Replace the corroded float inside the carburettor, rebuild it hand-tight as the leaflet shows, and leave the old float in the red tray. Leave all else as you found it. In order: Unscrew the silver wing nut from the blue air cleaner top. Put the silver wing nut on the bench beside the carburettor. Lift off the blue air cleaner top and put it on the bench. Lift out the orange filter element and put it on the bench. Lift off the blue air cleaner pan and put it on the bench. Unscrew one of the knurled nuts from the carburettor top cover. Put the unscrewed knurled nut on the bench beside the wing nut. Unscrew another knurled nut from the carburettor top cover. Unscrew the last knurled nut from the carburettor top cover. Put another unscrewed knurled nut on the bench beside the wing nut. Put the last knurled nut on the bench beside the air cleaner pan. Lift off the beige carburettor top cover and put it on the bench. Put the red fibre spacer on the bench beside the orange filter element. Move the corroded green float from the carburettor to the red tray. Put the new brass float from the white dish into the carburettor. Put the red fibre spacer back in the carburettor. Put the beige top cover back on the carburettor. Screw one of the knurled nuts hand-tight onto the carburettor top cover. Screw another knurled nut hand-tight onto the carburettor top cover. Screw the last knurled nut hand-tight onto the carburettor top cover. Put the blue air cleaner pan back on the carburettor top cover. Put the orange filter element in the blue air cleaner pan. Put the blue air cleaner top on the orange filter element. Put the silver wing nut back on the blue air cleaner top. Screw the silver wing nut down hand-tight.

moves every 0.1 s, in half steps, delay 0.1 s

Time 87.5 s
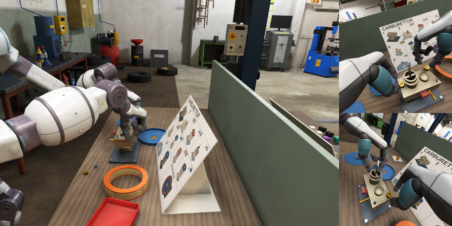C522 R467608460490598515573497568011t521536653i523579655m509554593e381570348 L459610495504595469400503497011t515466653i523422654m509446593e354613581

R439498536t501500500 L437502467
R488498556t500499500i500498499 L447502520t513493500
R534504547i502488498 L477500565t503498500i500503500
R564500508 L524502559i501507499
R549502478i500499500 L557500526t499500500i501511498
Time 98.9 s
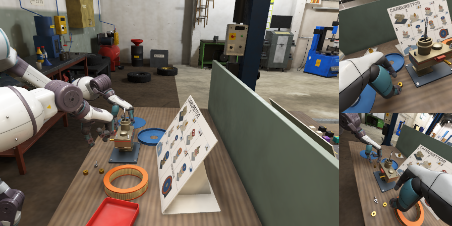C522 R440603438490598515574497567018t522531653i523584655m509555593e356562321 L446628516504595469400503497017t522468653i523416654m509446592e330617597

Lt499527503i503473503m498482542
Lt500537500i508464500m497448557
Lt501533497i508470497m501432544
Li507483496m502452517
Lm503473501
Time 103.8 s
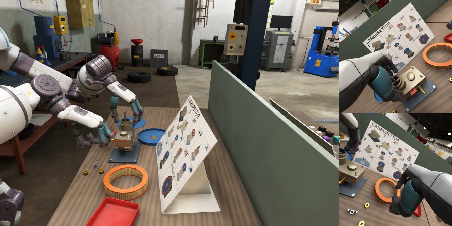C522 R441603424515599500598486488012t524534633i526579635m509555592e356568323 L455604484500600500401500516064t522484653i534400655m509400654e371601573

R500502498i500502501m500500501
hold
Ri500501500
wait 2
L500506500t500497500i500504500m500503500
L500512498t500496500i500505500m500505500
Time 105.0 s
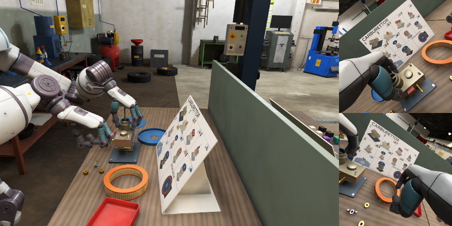C522 R441604424514599500598486488012t524536633i526581635m509554593e356568323 L455609484500600500401500516050t522478653i534408655m509407654e369604574

Lt499496500i500505500m500505500
Lt499496500i500505500m500505500
Lt500496500i500505500m500505500
Lt500495500i500505500m500505500
Lt500500499i500505500m500505500
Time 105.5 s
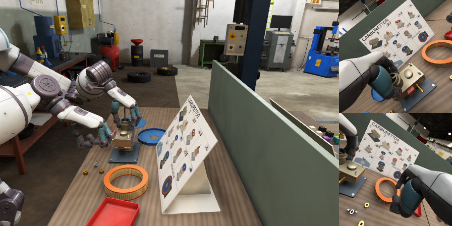C522 R441604424514599500598486488012t524536633i526581635m509554593e356568323 L455609484500600500401500516037t521473653i534416655m509415654e369604574

L500500500t500501500i500501500m500505500
Lt500498500i500502500m501500500
Lt501483497i499507498m500505498
Lt503470492i498514496m499511495
hold
L500498500i498515496m500512496
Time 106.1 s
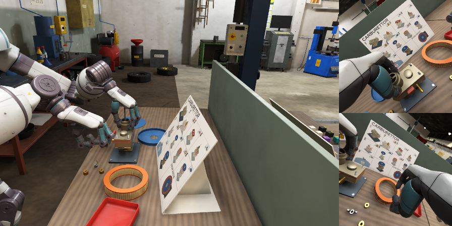C522 R441604424514599500598486488012t524536633i526581635m509554593e356568323 L455609484500600500401500516031t521470653i534419655m509419654e369604574

L500484500
L500470500502500502500
L500462500t503472492i497516495m499513495
L500460500t503468490i497518494m499515494
L502450498t503465489i497520493m499517493
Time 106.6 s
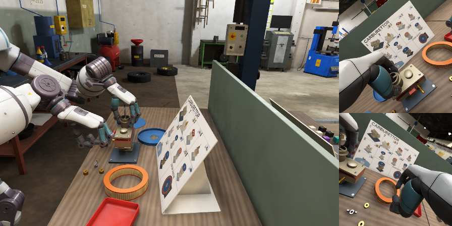C522 R442604424514599500598486488012t524536633i526581635m509554593e356568323 L455604484500600501401500516030t522470653i534419655m509419654e371602573

L502442500t503463488
L491450516
R500500502 L475466537i496520493
R500500512 L455490568e459500564
R501498532 L442506592498500500500e435506588
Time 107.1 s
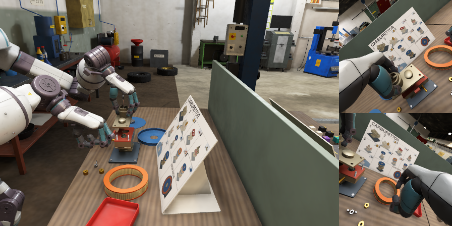C522 R442604424514599500598486488012t524536633i526581635m509554593e356568323 L452594488500600501401500516030t521469653i534419655m509420654e373598574

R503498570e556520550 L438510602
R508498602e581528577 L440508600
R509498616e588532594 L444514596
R510498612e580530597 L448530590
R508498606e572526597 L457562570
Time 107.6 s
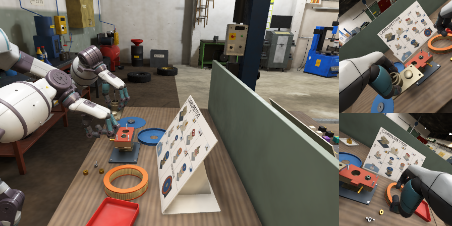C522 R443603445514599501598486488012t524535633i526581635m509554593e370573337 L437598513501600500401501516030t521469653i534419655m509420654e355599596

R506496606e568520599 L468588547
R508494610e566516605 L475606535
R510492612500500502500e562512608 L479604535
R508506592e545512590 L481604531
R502528564 L485602521
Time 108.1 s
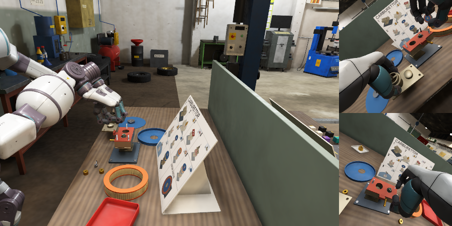C522 R445602472513599501598487488012t524535633i526581635m509554593e387578362 L430621524500600501401500516030t521469653i534419655m509420654e333603609

R499546526 L492574508
R498548502500500498500 L498536498
R500534490 Lt505463487
L500502496
R500502500
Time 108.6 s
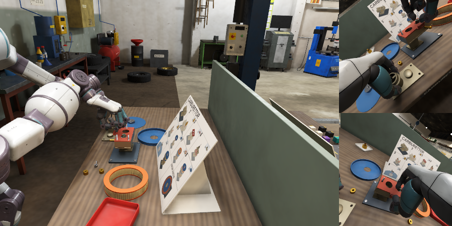C522 R446611477513599500598487488012t524535633i526581635m509554593e389583369 L429634526500600500401500516030t521469653i534419655m509420654e324606610

hold
hold
hold
R496514498t500501500i500499500 L500504500t503472492i498515495m499513495
R494528498t500505500i500495500e492508492 Lt501490498i499505498m500505498
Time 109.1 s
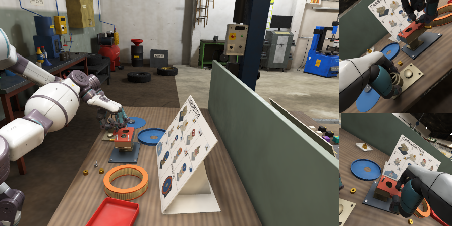C522 R446611477514599500598487488012t524536633i526581635m509554593e388583369 L429634526500600500401500516030t521469653i534419655m509419654e324606610

R494532498 Lt500501500i500499500m500499500
R498522498i501495500
R500512500i501495500
Rt500501500i501495500 Lt501500500i500499500m500499500
Rt500502500i500496500 Lt500502500i500497500m500497500
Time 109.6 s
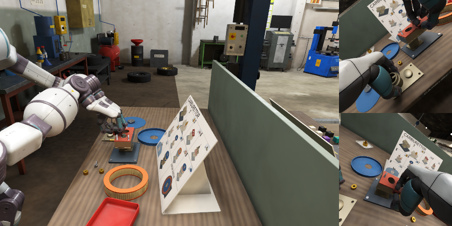C522 R445617477514599500598486488003t524541633i527573635m509554593e387586368 L429634526500600500401500516034t521472653i535417655m509418655e324606610

Rt500503500i500496500 Lt500505500i499492500m500492500
Rt500504500i500500501 Lt500508500i499490500m500490500
Rt500504500i500501500 Lt500508500i499490500m500490500
Rt500504500 Lt500509500i500491500m500490500
Rt500502499i500497499 Lt500509500i500491500m500490500
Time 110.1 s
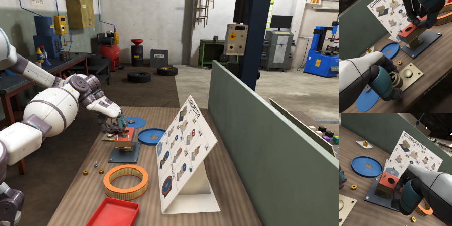C522 R445617477514599500598487488000t524545633i527571635m509554593e387586368 L429634526500600500401500516055t521480653i533405655m509405655e324606610

Rt501509495i502488495m500500497 Lt500506500
Rt503516491i504482490m500499496
Rt503519489i504481488m500499496
R500498500t503520489i504480488m500500496
R500488500m500500496
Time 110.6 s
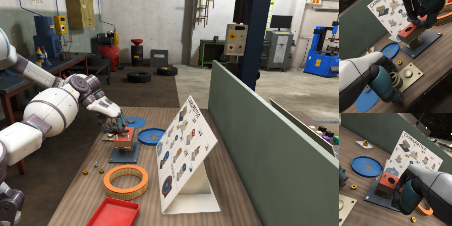C522 R445617477514599500598487488000t524546633i527569635m509554589e387586368 L429634526500600500401500516070t521487653i534397655m509397655e324606610

R500476500m500500496 L500496500
R500466500t503520488i504480487m500500496 L500480500
R500464500 L500458500
R500468502500500498500m500500496 L502438500
R500468504e510482502 L500428500
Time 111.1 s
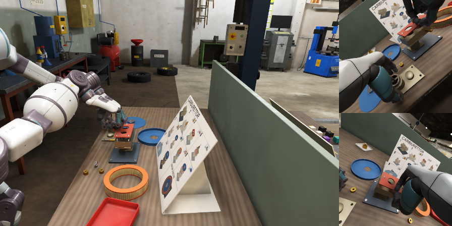C522 R445611477514599500598486488000t524546633i527569636m509554583e388584368 L429629526500600500401500515070t521487653i534397655m509397655e325606610

R500456498500498500500e512474498 L500428500
R497442484m500502498e507470484 L500426500
R486466447500494500500e480480443 L496422498
R475498415500490500500e450486404 L500418498
R468518391500486500500e427490377 L530440505
